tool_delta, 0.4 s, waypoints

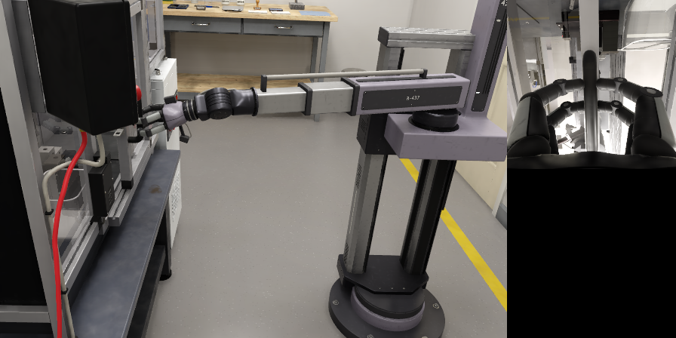R -317 484 1222, -96 27 -1, 1 0 -100, 14, tips 18 -16 129, 18 14 129, -18 13 129, -18 -15 130. Camera 805, 2 45 89, 100 -4 0

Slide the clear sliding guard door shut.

R499599499500500500487t500504498i500491495m500494497r500509495
